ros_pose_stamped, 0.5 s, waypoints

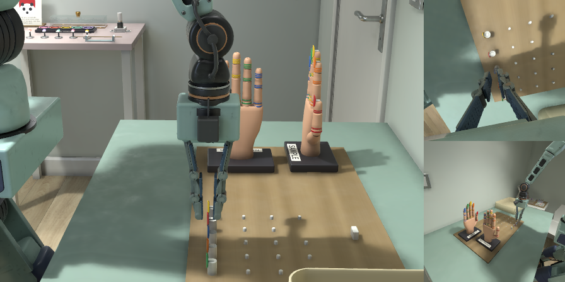R 386 -15 80, -1 0 -100, 100 6 -1, 16. Base. Camera 456 -952 546, -6 93 -35, 100 7 0
pose: {position: {x: 0.3856, y: -0.0146, z: 0.0798}, orientation: {x: -0.685, y: -0.728, z: 0.003, w: 0.001}}
gripper: {position: 0.0162}
base: {forward: 0.0000, left: 0.0000, turn_left: 0.000}

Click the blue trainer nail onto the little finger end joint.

pose: {position: {x: 0.3856, y: -0.0147, z: 0.0575}, orientation: {x: -0.686, y: -0.728, z: 0.003, w: 0.000}}
base: {forward: 0.0000, left: -0.0001, turn_left: 0.000}
